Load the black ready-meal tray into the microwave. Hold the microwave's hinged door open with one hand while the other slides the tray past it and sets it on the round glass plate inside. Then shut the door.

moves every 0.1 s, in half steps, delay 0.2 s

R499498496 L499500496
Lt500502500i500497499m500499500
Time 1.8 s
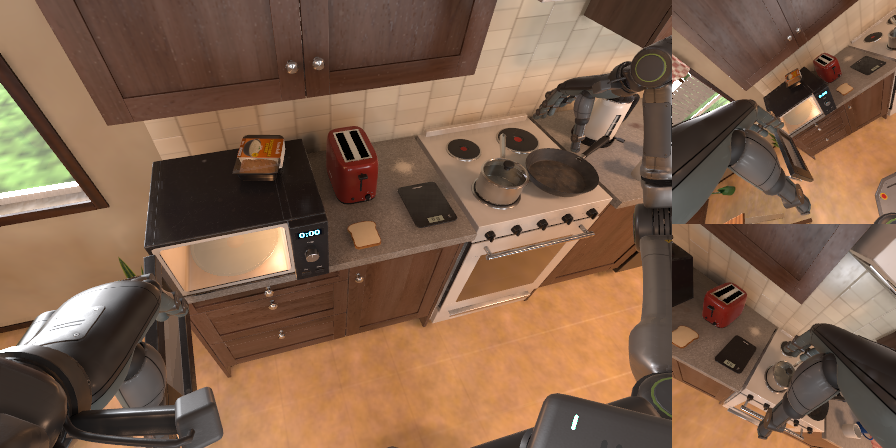C550 R634628431500600500475500597114t518487647i525624648m505625649r485625645l467623622e670641364 L459590277500600500526500403114t518513647i525376648m505376649r485375645l467377622e436564175

Lt500510496i500488495m500493497r500497499l500499499
Lt499519490i500478486m500484490r500488493l499493496
Lt500525483i500475480m500473481r500479486l498484488
Lt501520484m500477481r500479484l498479483
Lt500513488i500492491m500487487r500482484l498481482
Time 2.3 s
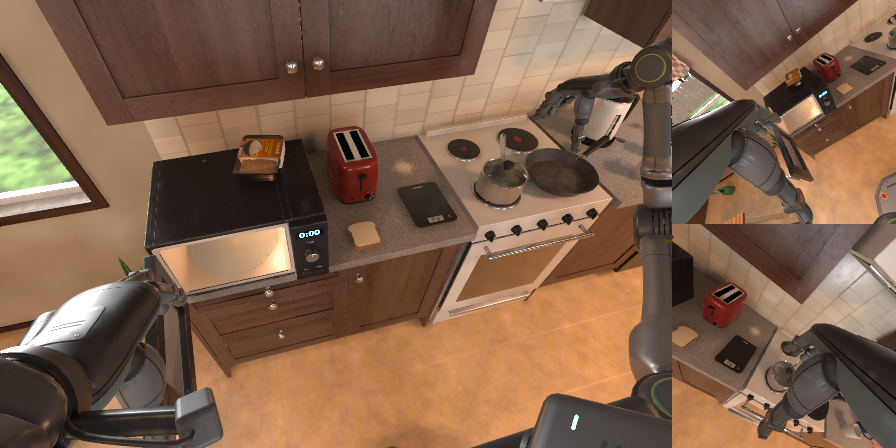C550 R634628431500600500475500597114t518487647i525624648m505625649r485625645l467623622e670641364 L459591277500600500526500403114t517527641i525360640m505364643r485367641l467375621e436564175

Lt497505494i500496495m500495494
Lt499502497
Li500498498r500498498l499496495
L496502501499498498500l499496495
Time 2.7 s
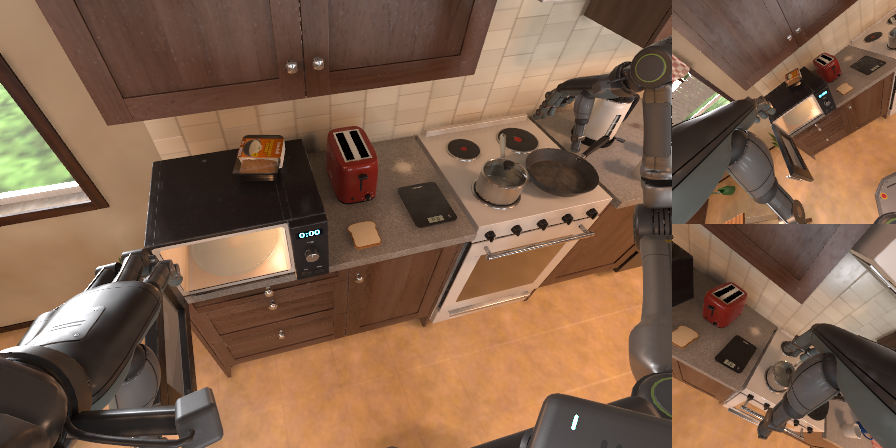C550 R634628431500600500475500597114t518487647i525624648m505625649r485625645l467623622e670641364 L459591277500600500526500403114t516543626i525347626m505346626r485346623l465355604e436564175

L490510507495496496500t501500500l499496495
L479522518487492492500
L468538531481488487500
L455554543473484480500
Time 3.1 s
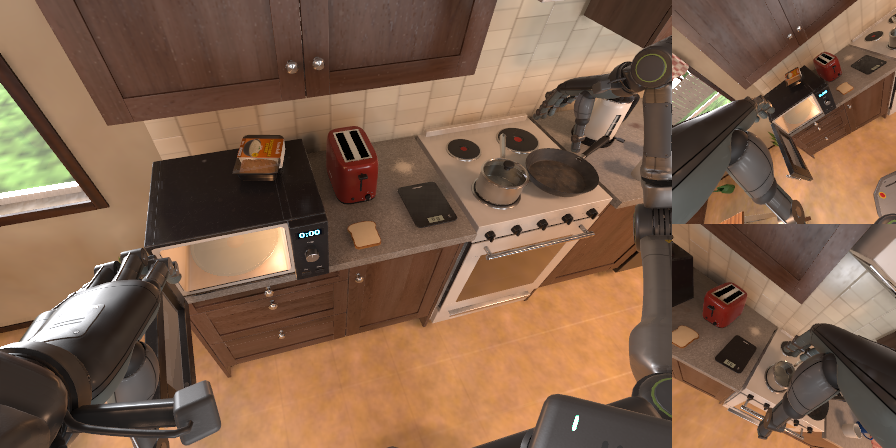C550 R634628431500600500475500597114t518487647i525624648m505625649r485625645l467623622e670641364 L458591278501600498527498404114t517544625i525346625m505345626r485345622l463351598e436564175

L443570554468478476500
R499498498 L434582558464472474500
L428592558464466474500
L426598554464462474500
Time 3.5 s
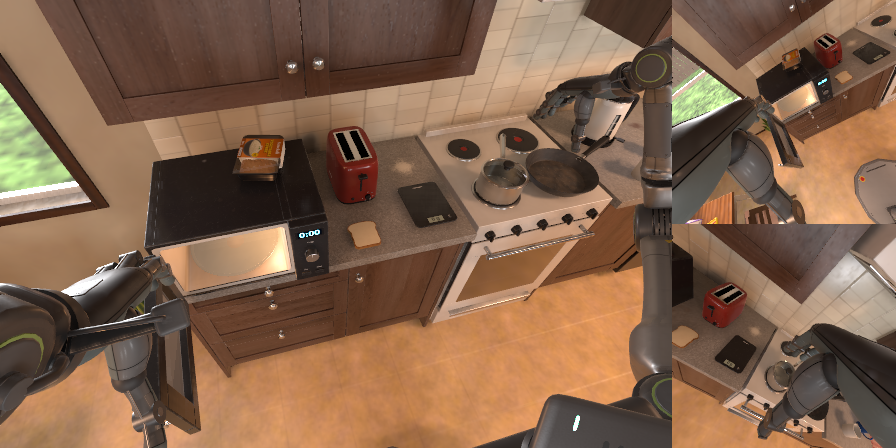C550 R634628431500600500475500597114t518487647i525624648m505625649r485625645l467623622e669641364 L452600284512598484534481408114t518544625i525346625m505345626r485345622l463350598e431560185

L425600553468460476500
L422604549469456478500
L421608548470454480500
L420612546473450480500
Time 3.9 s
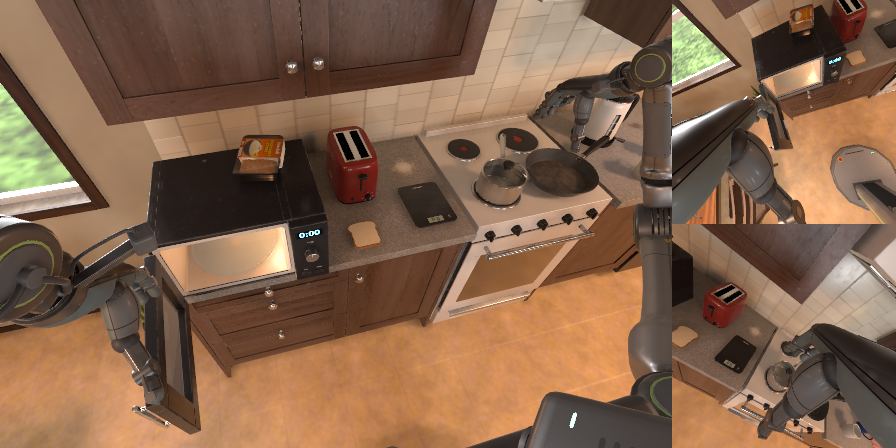C550 R634628431500600500475500597114t518487647i525624648m505625649r485625645l467623622e670641363 L442614293530590469546458422114t518544625i525346625m505345626r485345622l463350598e424557201

L420614543475448483500
L421614541479446485500
L423614537481444487500
L426614534483442487500
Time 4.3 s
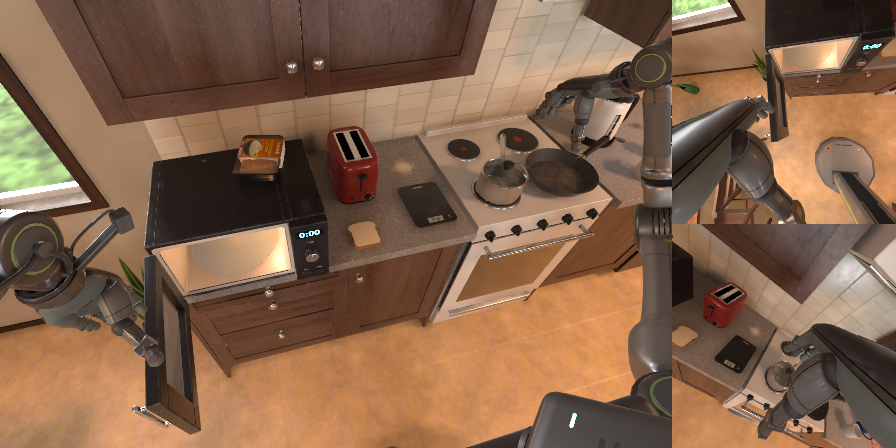C550 R634628431500600500475500597114t518487647i525624648m505625649r485625645l467623622e670641363 L431631301549580466558441444114t518544625i525346625m505345626r485345622l463350598e418557216

L429612532486440491500
L434610531489440491500
L438606530491440491500
L444602529493440490500
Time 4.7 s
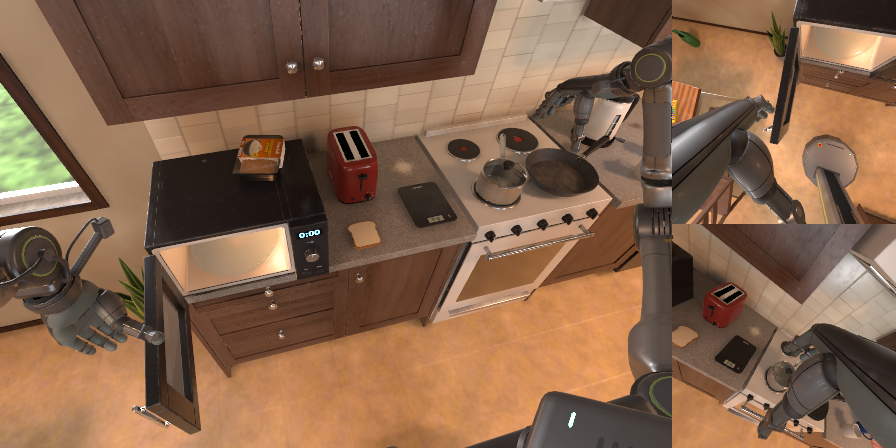C550 R634628431500600500475500597114t518487647i525624648m505625649r485625645l467623622e670641363 L420648307564573476566431470114t518544625i525346625m505345626r485345622l463350598e414560229

L454598529495440489500
L466590528496440488500
L477578529498442487500
L487566527499446486500
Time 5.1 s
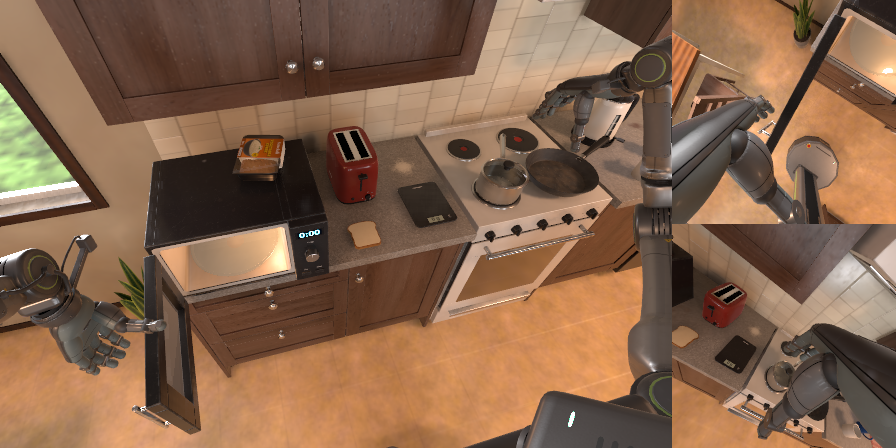C550 R634628431500600500475500597114t518487647i525624648m505625649r485625645l467623622e670641363 L412664313574567494567426495114t518544625i525346625m505345626r485345622l463350598e411563240

L496550525502452486500
L501538519502462489500
L505524514501472492500
L505514506501482494500
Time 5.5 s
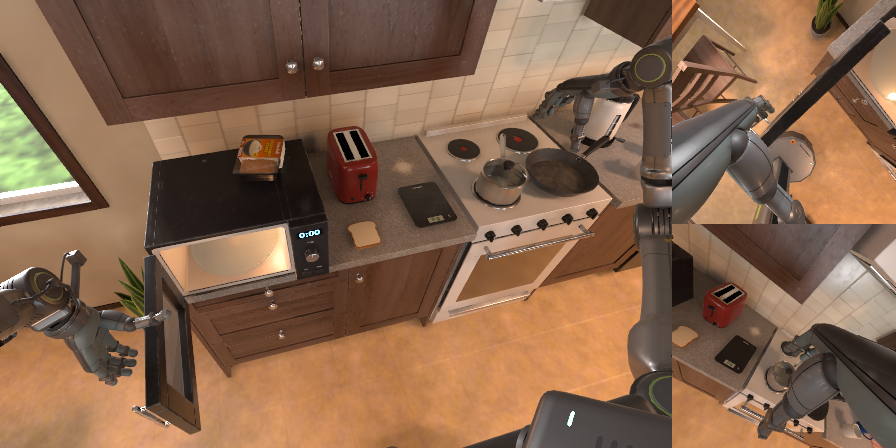C550 R634628431500600500475500597114t518487647i525624648m505625649r485625645l467623622e670641363 L410675319578561515559421514114t518544625i525346625m505345626r485345622l463350598e409567248

L504508502
hold
hold
hold
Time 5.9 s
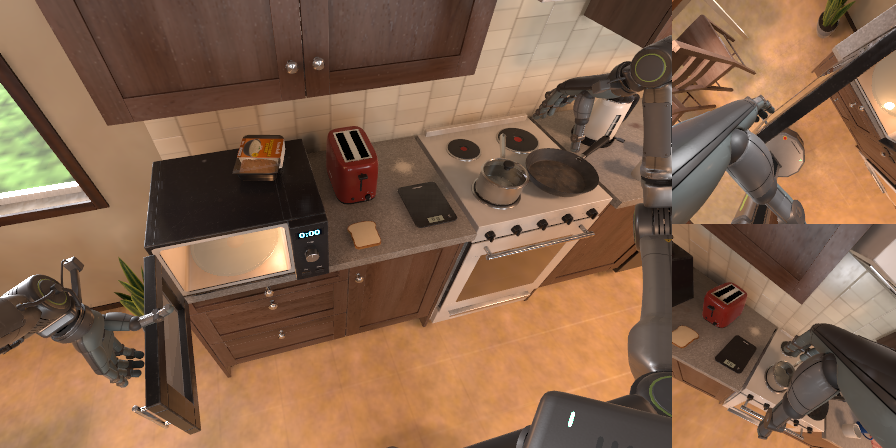C550 R634628431500600500475500597114t518487647i525624648m505625649r485625645l467623622e670641363 L411677321578558523555419519114t518544625i525346625m505345626r485345622l463350598e408568251

hold
hold
L502496496
L502494493
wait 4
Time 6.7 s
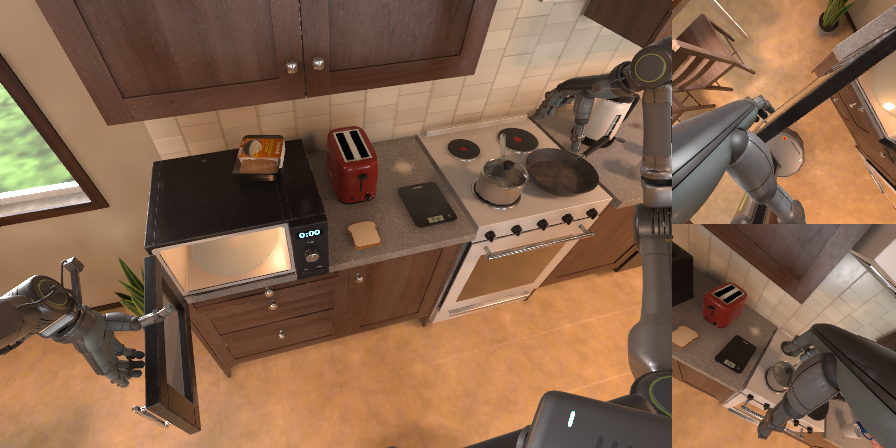C550 R634628431500600500475500597114t518487647i525624648m505625649r485625645l467623622e670641363 L411677321578558524555419519114t518544625i525346625m505345626r485345622l463350598e408569250

L503496498500496497500
L507496500502494496500
L510494503502492493500
L511494505502490493500
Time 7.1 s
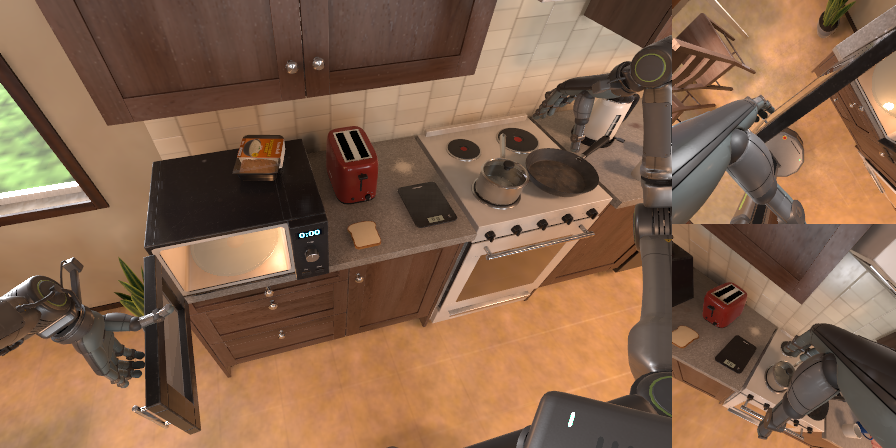C550 R634628431500600500475500597114t518487647i525624648m505625649r485625645l467623622e670641363 L411677321578558524555419520114t518544625i525346625m505345626r485345622l463350598e408569250

L511494505501490492500
L512494506501488492500
L513494508503486490500
L515492511503484488500
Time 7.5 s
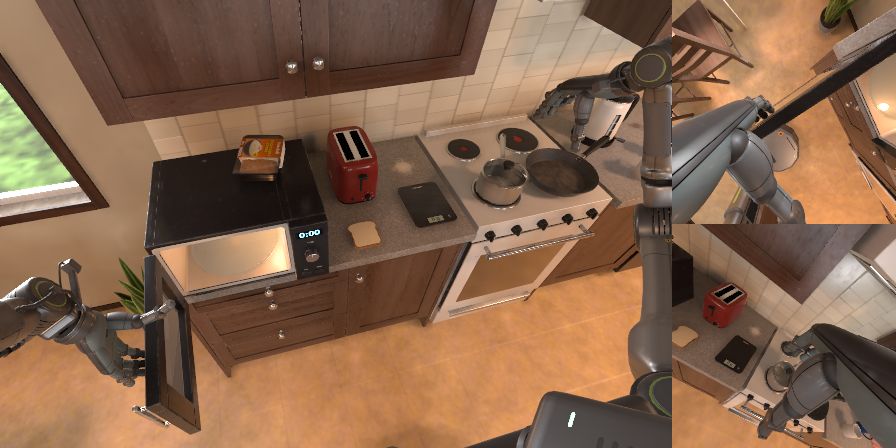C550 R634628431500600500475500597114t518487647i525624648m505625649r485625645l467623622e670641363 L412676323579555529550416522114t518544625i525346625m505345626r485345622l463350598e408569249

L517492513505480486500
L518490514505478484500
L521492515505478484500
L519492516504476482500
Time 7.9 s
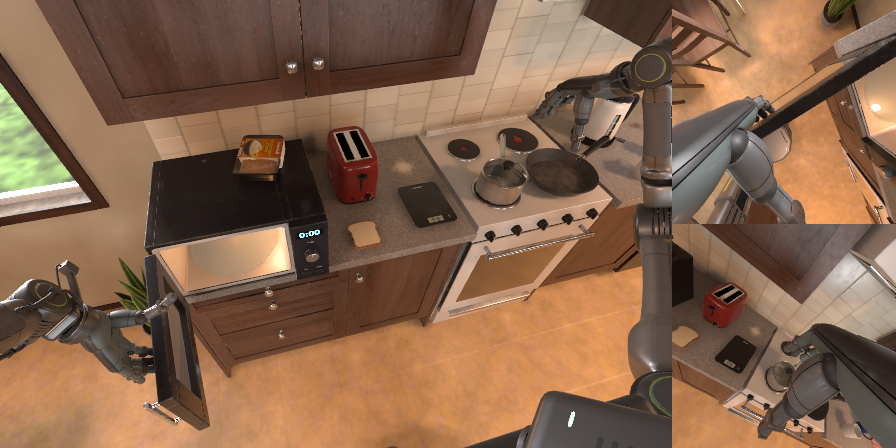C550 R634628431500600500475500597114t518487647i525624648m505625649r485625645l467623622e670641363 L415675326579548538542412525114t518544625i525346625m505345626r485345622l463350598e407569249

L519492516504476482500
L517492517504476482500
L517494517505476484500
L516494515504476485500
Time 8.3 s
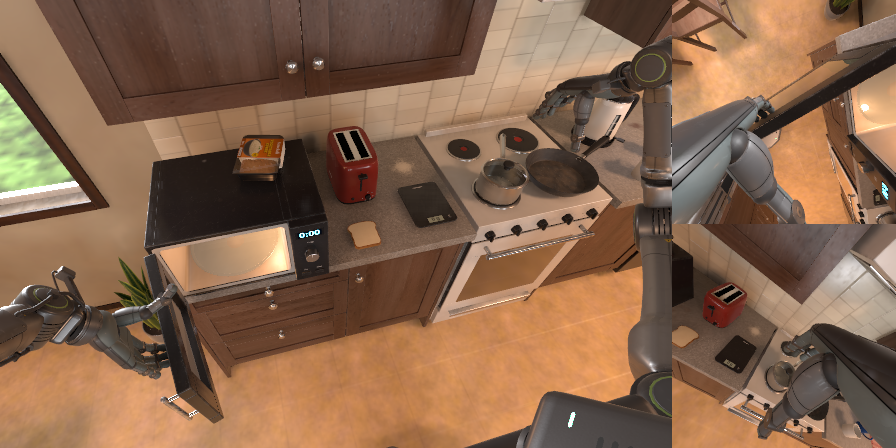C550 R634628431500600500475500597114t518487647i525624648m505625649r485625645l467623622e670641363 L417674329578541548531409527114t518544625i525346625m505345626r485345622l463350598e407570249

L513494515504476485500
L512494513502478486500
L511496512503478488500
L511496512503480488500
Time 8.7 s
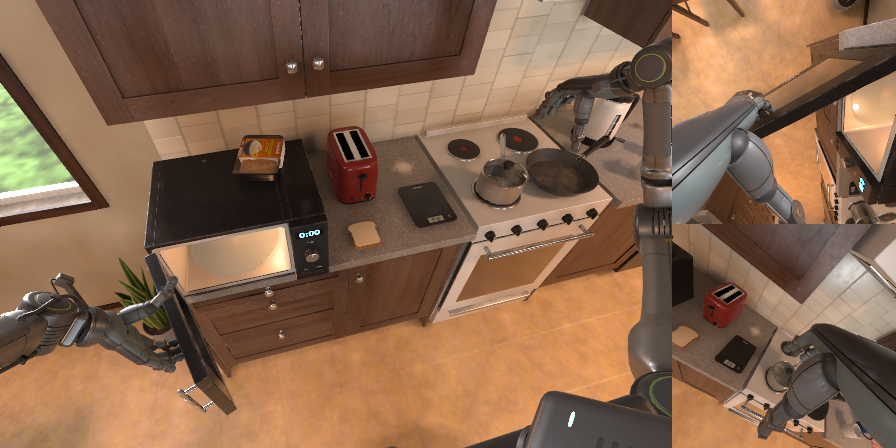C550 R634628431500600500475500597114t518487647i525624648m505625649r485625645l467623622e670641363 L420673333574533558520406529114t518544625i525346625m505345626r485345622l463350598e406571248

L510496510503482490500
L509496509503484490500
L508498507501486492500
L506498505501488492500
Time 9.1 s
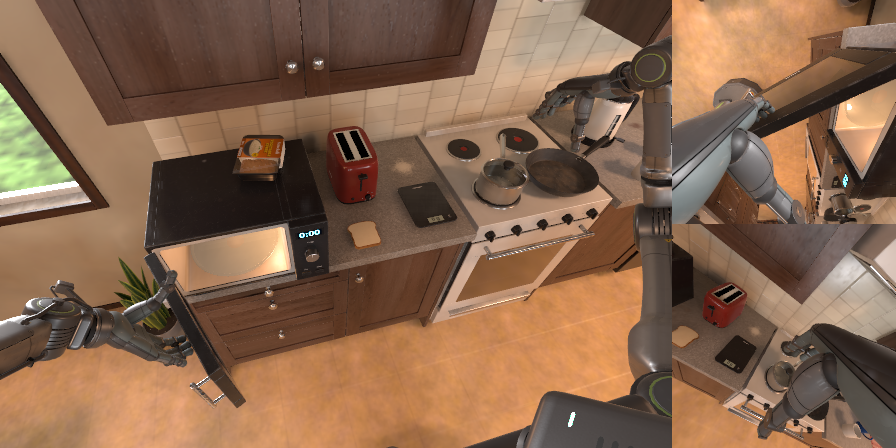C550 R634628431500600500475500597114t518487647i525624648m505625649r485625645l467623622e670641363 L421673335570528566511405529114t518544625i525346625m505345626r485345622l463350598e406571248

L506498505501488494500
L505496504501490494500
L505496504502490496500
L505496504501490494500
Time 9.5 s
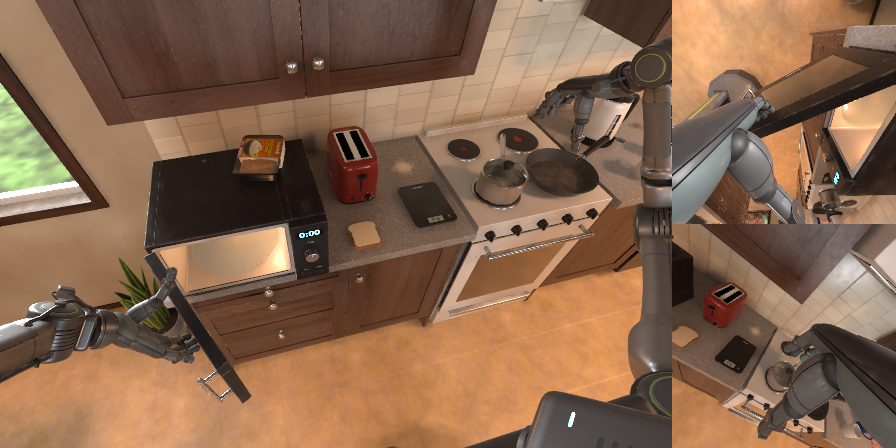C550 R634628431500600500475500597114t518487647i525624648m505625649r485625645l467623622e670641363 L422673337566525571505404529114t518544625i525346625m505345626r485345622l463350598e406572248

L505496504501490494500
L505496504501490494500
L504496502500492497500
L504498502500492497500
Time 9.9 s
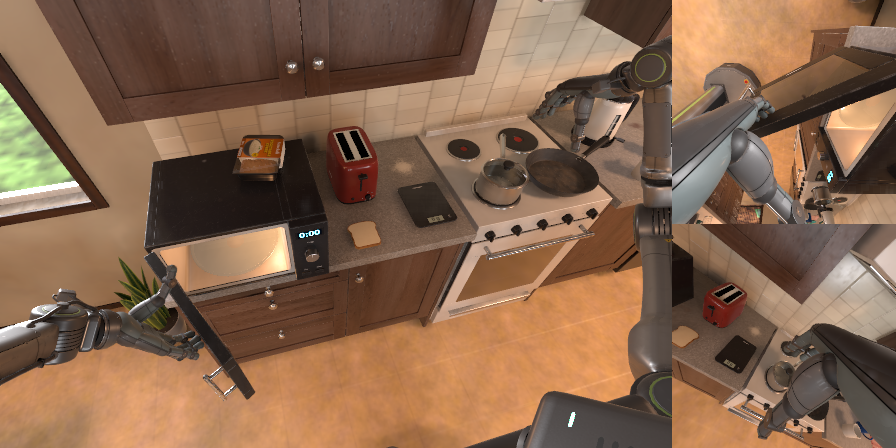C550 R634628431500600500475500597114t518487647i525624648m505625649r485625645l467623622e670641363 L422673339563523575501404529114t518544625i525346625m505345626r485345622l463350598e406571249

L503498500500492497500
L503498500500492497500
L503496500500492497500
L503496500500494497500
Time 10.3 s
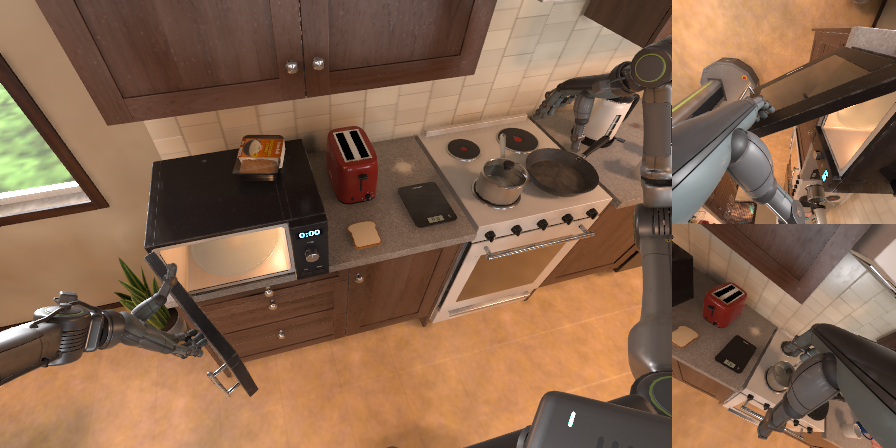C550 R634628431500600500475500597114t518487647i525624648m505625649r485625645l467623622e670641363 L423673340560521577498404528114t518544625i525346625m505345626r485345622l463350598e406571249

L503496500500494497500
hold
L502498499500494497500
hold
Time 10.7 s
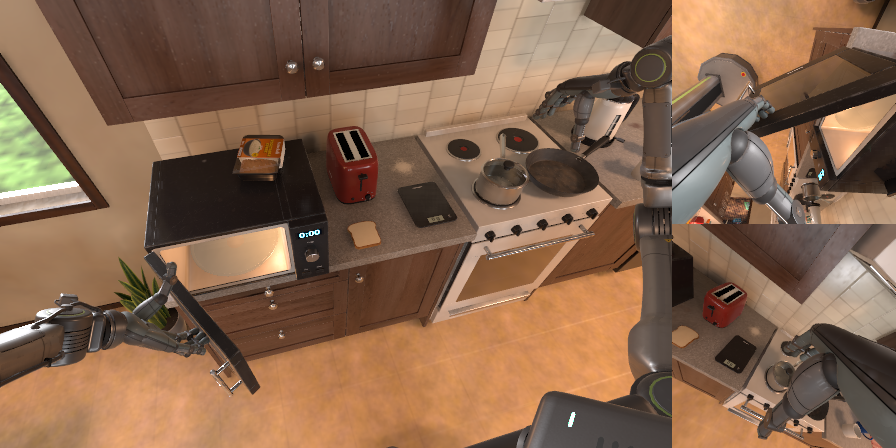C550 R634628431500600500475500597114t518487647i525624648m505625649r485625645l467623622e670641363 L423673341557520579495404528114t518544625i525346625m505345626r485345622l463350598e406571249

hold
hold
hold
L498484494t500498501i500502502m500502502r500502502l501502503
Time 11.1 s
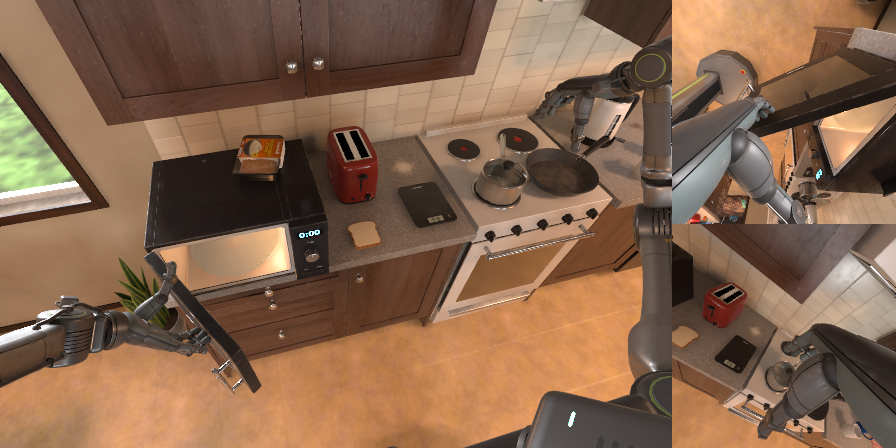C550 R634628431500600500475500597114t518487647i525624648m505625649r485625645l467623622e670641363 L423673341556520581494404528114t518544625i525346625m505345626r485345622l463350598e406571249

L496468491t500499500i500501500m500501500r500504504l501503504
L492444486t500494504i500504502m500503501
L489428481t500486510i500508505m500505502
L483424480505496494500t501477514i499513508m500508504
L477430485511490487500t500502498i500499501m500500502
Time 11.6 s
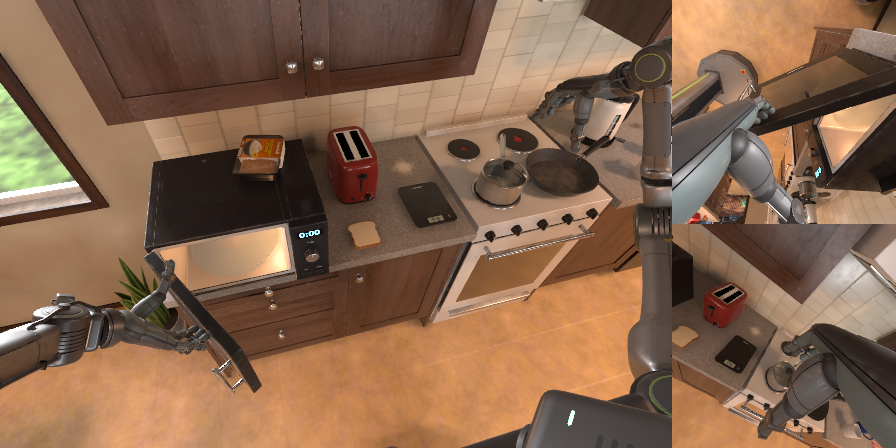C550 R634628431500600500475500597114t518487647i525624648m505625649r485625645l467623622e670641363 L422669341556520581494404528114t517541627i525348626m505347626r485348625l464353601e405572244

L472444493516482478500m500498501
L472456498520478470500i500493497
L472466503524478468500t500505497
L474472502524480468500e451622427
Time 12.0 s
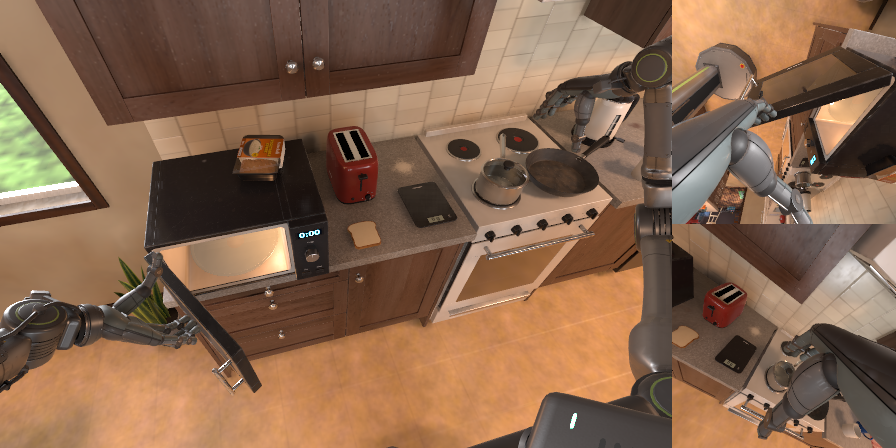C550 R634628431500600500475500597114t518487647i525624648m505625649r485625645l467623622e670641363 L419658339553514583488404524114t518534631i525351630m505349630r485349626l464353602e398579228

L480478503520482473500e464598447
Le479564468
hold
L502494493503498498500
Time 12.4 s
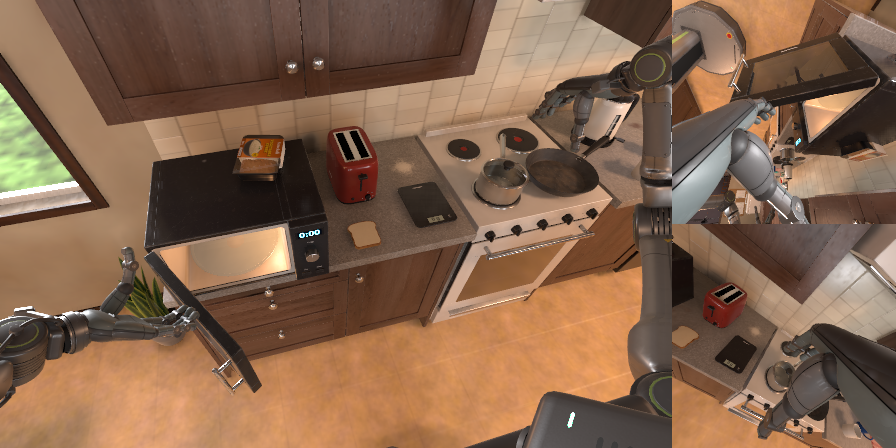C550 R633628431500600500474500597114t518487647i525624648m505625649r485625645l467623622e670641363 L414653341544496590470405511114t518539629i525349629m505349630r485349626l464353602e391596217

hold
hold
hold
L500496490
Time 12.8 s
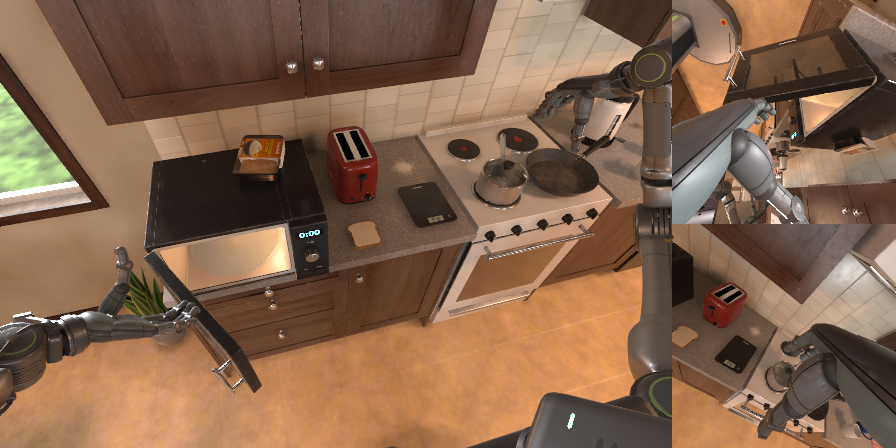C550 R634628431500600500475500597114t518487647i525624648m505625649r485625645l467623622e670641363 L413652342542492591466406508114t518539628i525349629m505349630r485349626l464353602e390599215

hold
L498504487504498495500e498508497
L493520483509494489500e492528489
L487522485515488479500
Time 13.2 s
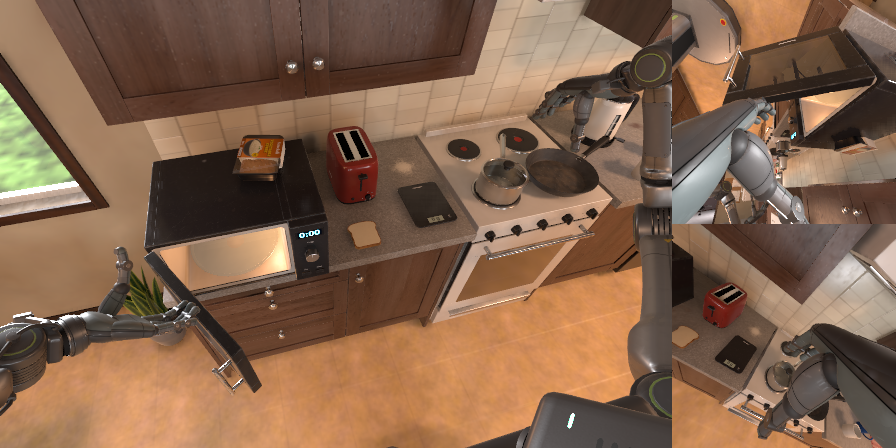C550 R633628431500600500474500597114t518487647i525624648m505625649r485625645l467623622e670641363 L413653342542492591466406507114t518539628i525349629m505349630r485349626l464353602e390599215

L484504495518482474500
L482482506521480467500
L481464514521478465500
L482458516520480463500
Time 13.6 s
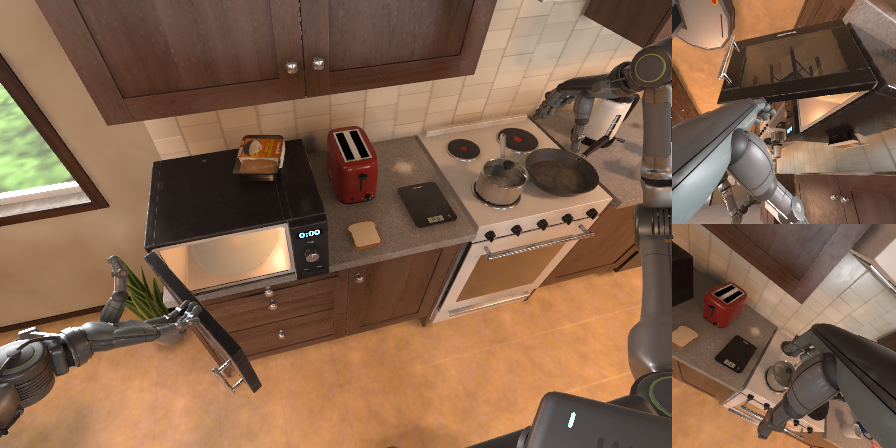C550 R634628431500600500475500597114t518487647i525624648m505625649r485625645l467623622e670641363 L410655342534481592456410498114t518539628i525349629m505349630r485349626l464353602e388606212

L480456517520480463500
L479456515520480463500
L478458514522480462500
L478462514522482462500
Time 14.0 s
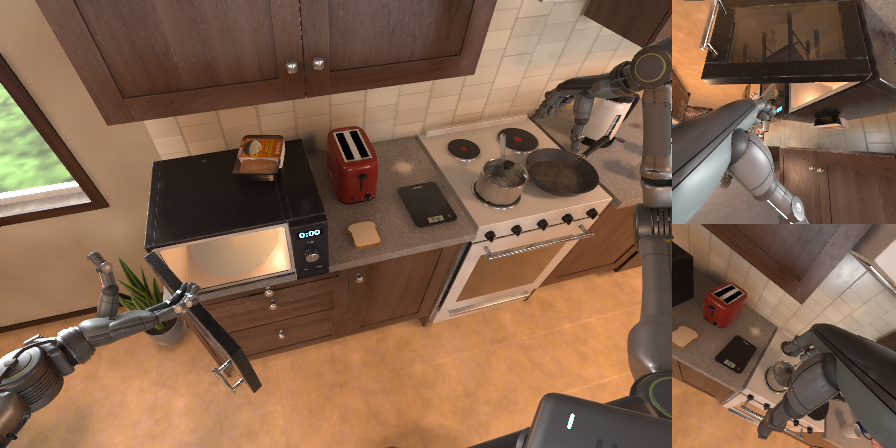C550 R633628431500600500475500597114t518487647i525624648m505625649r485625645l467623622e670641363 L406648345519466592440422484114t518539628i525349629m505349630r485349626l464353602e386619209

L476470515520482460500
L476474518519482461500
L477478519518484460500
L478480524518484460500
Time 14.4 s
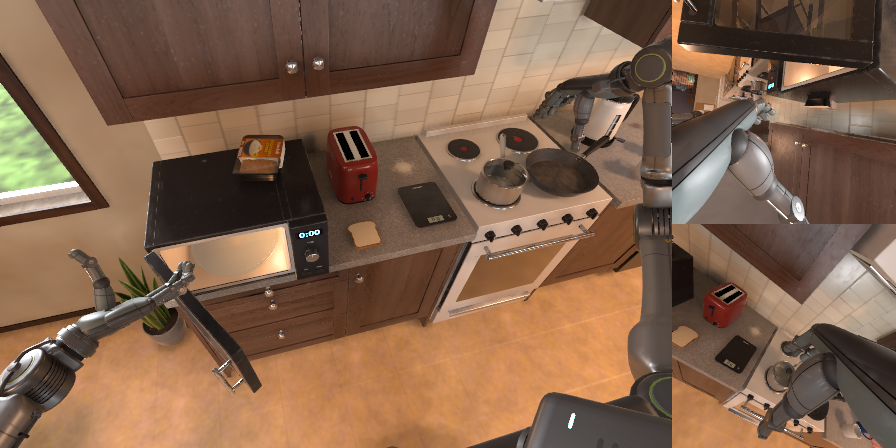C550 R633628431500600500475500597114t518487647i525624648m505625649r485625645l467623622e670641363 L402642349501455589428438469114t518539628i525349629m505349630r485349626l464353602e385632208

L477480527517484458500
L478482531517484458500
L480482534514484458500
L481484539511484457500
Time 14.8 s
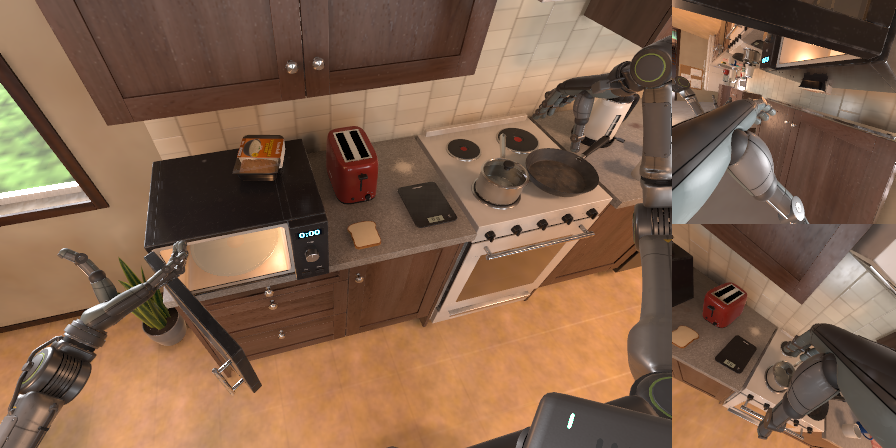C550 R633628431500600500475500597114t518487647i525624648m505625649r485625645l467623622e670641363 L397639353483449584419458458114t518539628i525349629m505349630r485349626l464353602e385649211

L482486543508486457500
L485488543506488461500
L490492537502492469500
L497494530499494478500
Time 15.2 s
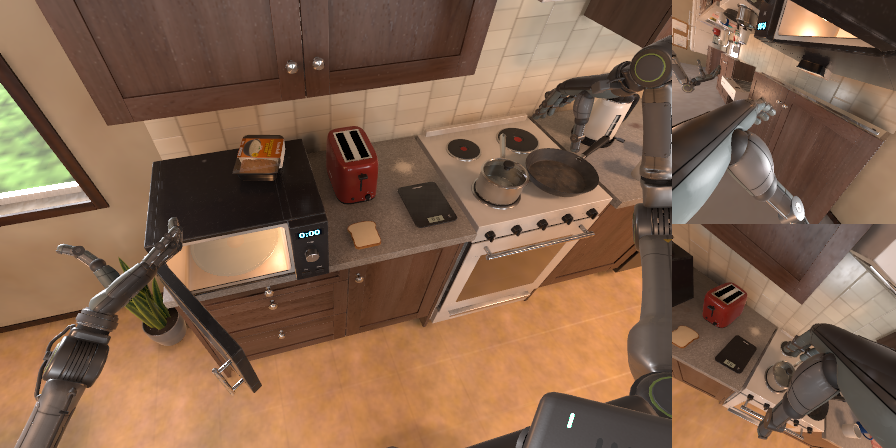C550 R633628431500600500475500597114t518487647i525624648m505625649r485625645l467623622e670641363 L392637360464450579416480449114t518539628i525349629m505349630r485349626l464353602e387665218

L501496522498496484500
L503496518498498487500
L503496518499498486500
L500494517499496486500
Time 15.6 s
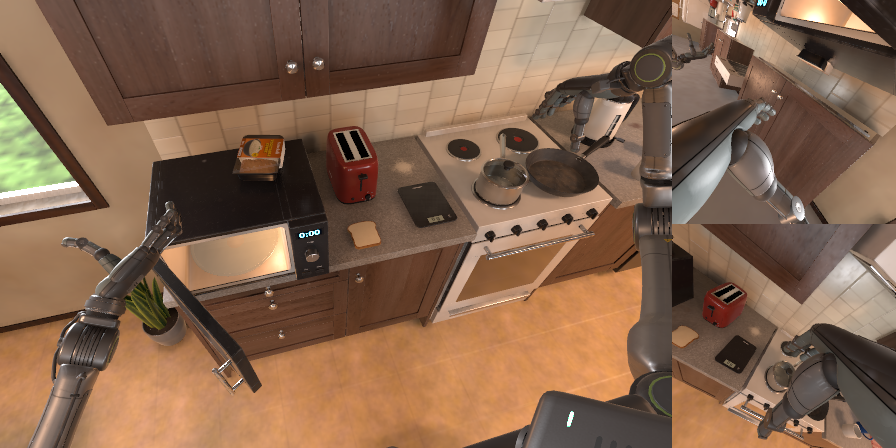C550 R633628431500600500475500597114t518487647i525624648m505625649r485625645l467623622e670641363 L390637366455456578416491447114t518539628i525349629m505349630r485349626l464353602e389673226

L500494517499496486500
L501494519497496485500
L503494518497494485500
L503494518498494484500
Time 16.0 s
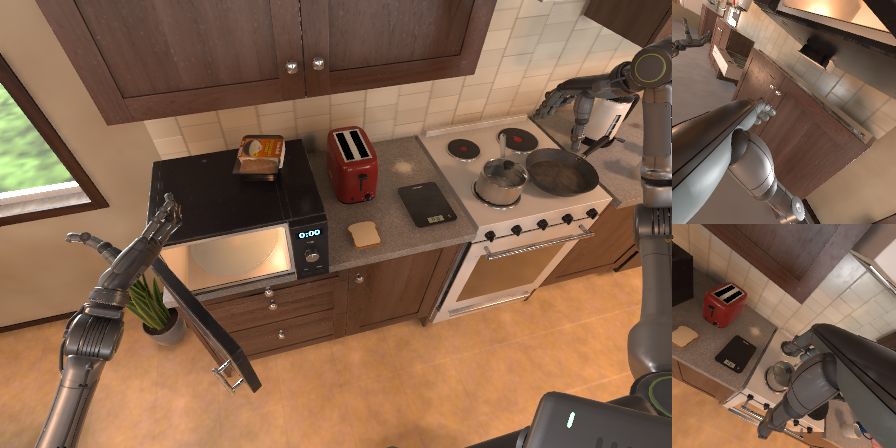C550 R634628431500600500475500597114t518487647i525624648m505625649r485625645l467623622e670641363 L389637370452460578416496446114t518539628i525349629m505349630r485349626l464353602e390677231

L501494524498496484500
L500496544493496478500
L501500569486498471500
L508504596478500467500
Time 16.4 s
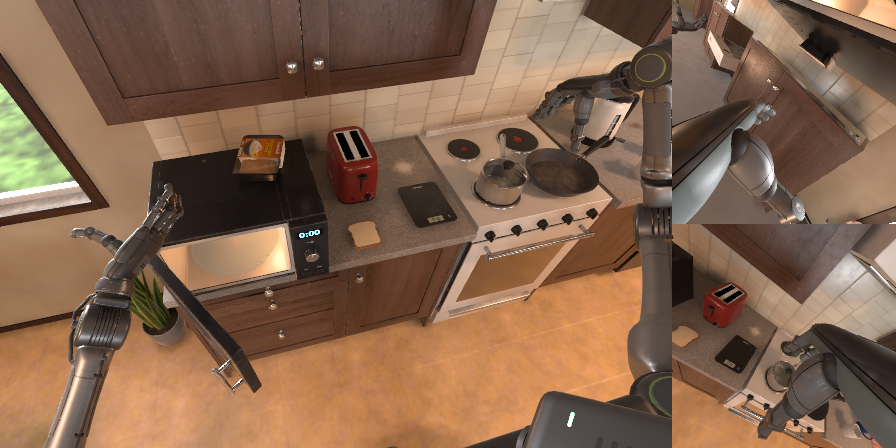C550 R634628431500600500475500597114t518487647i525624648m505625649r485625645l467623622e670641363 L389637375446465577418503443114t518539628i525349629m505349630r485349626l464353602e391681237

L516508617471504464500
L526512630462508466500
L536514634458514469500
L547516632456518473500
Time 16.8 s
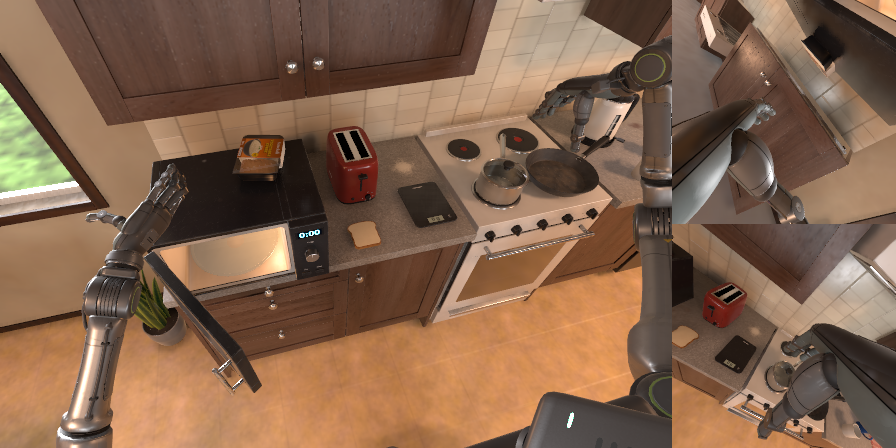C550 R633628431500600500475500597114t518487647i525624648m505625649r485625645l467623622e670641363 L389639390441484579419510442114t518539628i525349629m505349630r485349626l464353602e395685254

L555520623453522477500
L562524616453526483500
L569526608452530485500
L577530602455534489500
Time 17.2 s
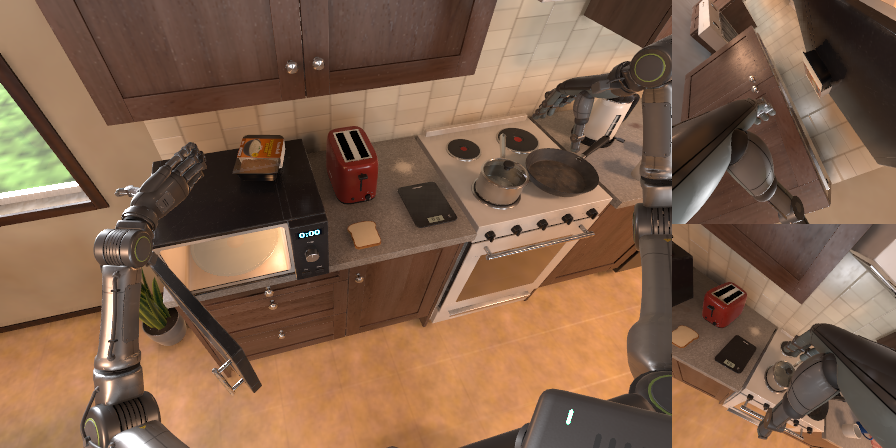C550 R634628431500600500475500597114t518487647i525624648m505625649r485625645l467623622e670641363 L395644411447511584416508446114t518539628i525349629m505349630r485349626l464353602e403683279

L585536596457538492500
L597542588461540494500
L605550582465542496500
L612558575470540497500
